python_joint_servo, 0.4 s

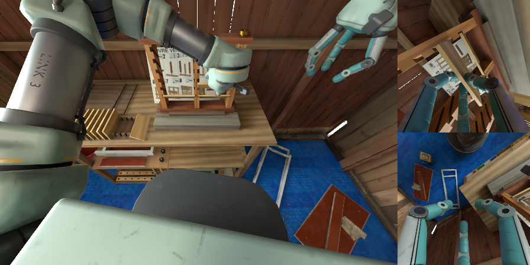R joints 131 40 -107 86 -106 129 143, 486 -260 385, 0 -1 -100, 82 58 -1, 49, tips 0 -33 147, 28 16 147, -28 16 147. L joints 120 8 -116 106 -141 91 -94, 588 17 253, 72 13 -68, -67 -10 -73, 12, tips 0 9 147, 13 -10 147, -13 -9 147. Torso joints 294. Base. Camera 100 11 562, 60 10 -80, 16 -99 0
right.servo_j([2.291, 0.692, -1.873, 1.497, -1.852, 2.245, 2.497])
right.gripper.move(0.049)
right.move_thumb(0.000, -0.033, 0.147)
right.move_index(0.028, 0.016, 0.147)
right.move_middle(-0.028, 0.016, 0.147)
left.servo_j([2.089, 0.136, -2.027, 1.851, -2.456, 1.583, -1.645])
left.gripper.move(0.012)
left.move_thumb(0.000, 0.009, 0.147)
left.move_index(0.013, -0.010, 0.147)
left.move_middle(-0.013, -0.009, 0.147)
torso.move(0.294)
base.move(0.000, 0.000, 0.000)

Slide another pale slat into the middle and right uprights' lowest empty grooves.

right.move_index(0.029, 0.015, 0.147)
right.move_middle(-0.028, 0.015, 0.147)
left.servo_j([2.028, 0.135, -2.059, 1.791, -2.495, 1.535, -1.644])
left.gripper.move(0.000)
left.move_thumb(0.000, -0.003, 0.141)
left.move_index(0.010, -0.001, 0.144)
left.move_middle(-0.011, -0.001, 0.145)
